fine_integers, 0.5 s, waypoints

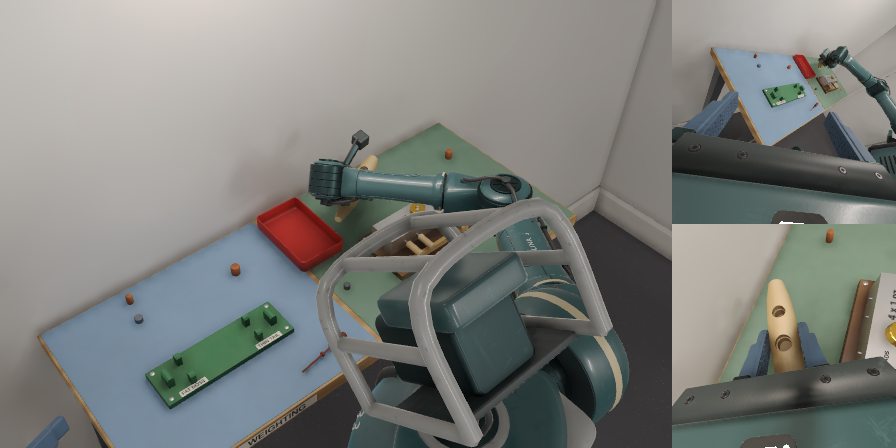R 634 -373 73, 37 -67 -65, -88 -48 0, 35. L 389 376 247, 54 -76 -38, -63 -65 41, 110. Base. Camera -238 386 1087, 56 -45 -70, -63 -78 0
63415,-37304,7343,21647,-12855,10073,3508,38946,37581,24662,20692,-5216,10922,11000,0,0,0

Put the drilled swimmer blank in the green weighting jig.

61229,-27920,7960,25941,-6521,12116,70,38938,37587,24660,20696,-5214,10923,11000,-1,-2,0
